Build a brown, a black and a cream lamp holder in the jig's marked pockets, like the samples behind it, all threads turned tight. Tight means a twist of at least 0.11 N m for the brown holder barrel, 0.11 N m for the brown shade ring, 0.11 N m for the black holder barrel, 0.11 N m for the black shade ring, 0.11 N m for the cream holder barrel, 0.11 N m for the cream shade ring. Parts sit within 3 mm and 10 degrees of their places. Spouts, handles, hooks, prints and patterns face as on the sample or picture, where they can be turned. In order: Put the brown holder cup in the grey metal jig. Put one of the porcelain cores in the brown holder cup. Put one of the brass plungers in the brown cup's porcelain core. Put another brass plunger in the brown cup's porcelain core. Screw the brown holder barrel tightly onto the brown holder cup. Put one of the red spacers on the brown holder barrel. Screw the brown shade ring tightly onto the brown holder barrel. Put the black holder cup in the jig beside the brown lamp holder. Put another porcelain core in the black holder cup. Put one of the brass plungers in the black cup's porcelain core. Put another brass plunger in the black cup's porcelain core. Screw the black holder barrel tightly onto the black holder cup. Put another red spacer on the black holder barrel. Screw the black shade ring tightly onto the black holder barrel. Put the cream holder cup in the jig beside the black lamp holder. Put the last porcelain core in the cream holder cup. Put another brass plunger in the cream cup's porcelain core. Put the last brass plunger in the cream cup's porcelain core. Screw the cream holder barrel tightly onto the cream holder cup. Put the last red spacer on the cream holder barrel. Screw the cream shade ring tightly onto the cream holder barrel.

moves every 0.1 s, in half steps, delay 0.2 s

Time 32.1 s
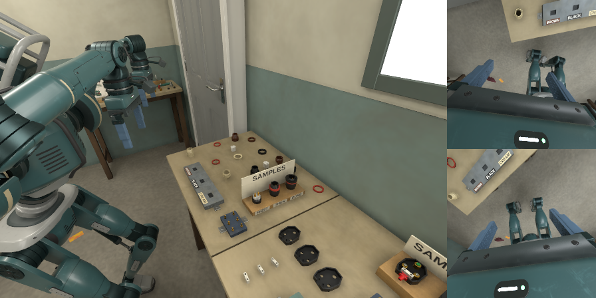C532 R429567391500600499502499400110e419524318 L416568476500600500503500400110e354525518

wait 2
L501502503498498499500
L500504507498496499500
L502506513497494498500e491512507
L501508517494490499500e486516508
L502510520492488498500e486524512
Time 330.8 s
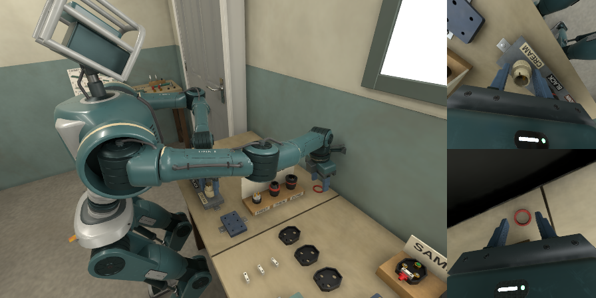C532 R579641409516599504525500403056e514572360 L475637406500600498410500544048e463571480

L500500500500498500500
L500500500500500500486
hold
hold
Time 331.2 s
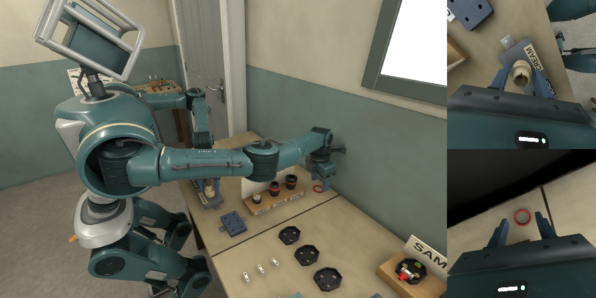C532 R579641409516599504525500403056e514573360 L475637406500600498405500532048e463571480

hold
L500500500500516500500
L500500500500554500500
L500500500500588500500
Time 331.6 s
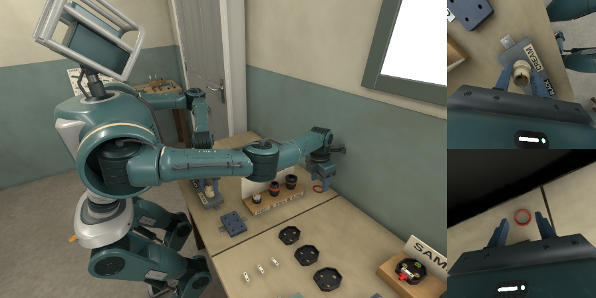C532 R579641409516599504525500403056e514573360 L475637406500600498406500534038e463571480

L500500500501598498500
L500500500501600498500
L500500500500600500500
L500500500500600500500
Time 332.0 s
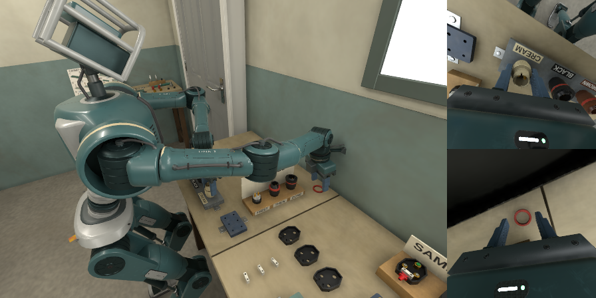C532 R579641409516599504525500403056e514573360 L475637406500600499445501583038e463570479

L500500500500600500500e502484497
L500500500500602500500
L500500500500600500500
L500500500500600500500
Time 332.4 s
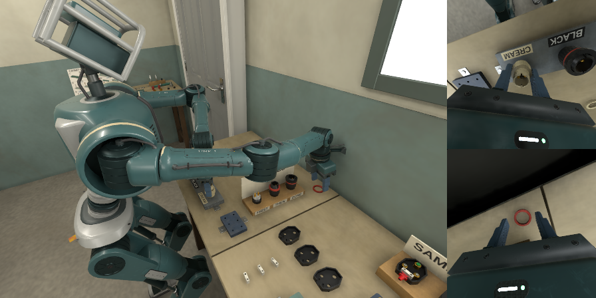C532 R579641409516599504525500403056e514572360 L475637406500600499518501598038e463567479

L500500500498600499500
L500500500498600499500
L500500500500600500500
L500502500501600498500
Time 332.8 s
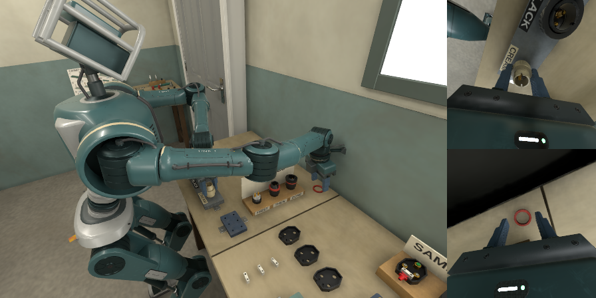C532 R579641409516599504525500403056e514572360 L475637406500600499582500558038e463565478

L500502500501600498500
L500502500500600500500
L500502500500600500500
L500502500500600500500
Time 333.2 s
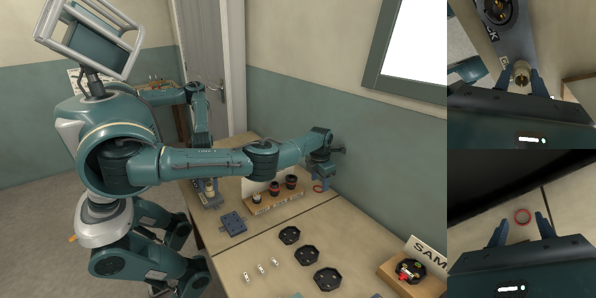C532 R579641409516599504525500403056e514572360 L475637406501600499599499485038e464564478

L500502500500602500500
L500502500500594500500
L500502500500576500500
L500502500500562500500
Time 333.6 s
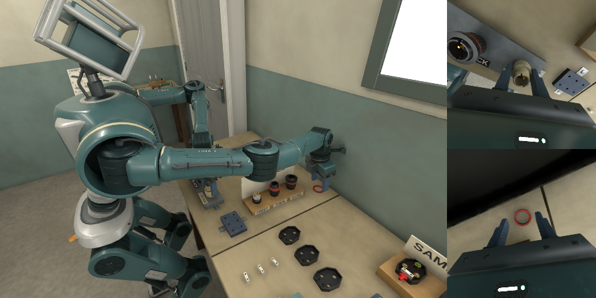C532 R579641409516599504525500403056e514572360 L475637406501600498561498421038e464563478

L500502500500556500500
L500502500500554500500
L500500500500556500500
L500500500500548500500
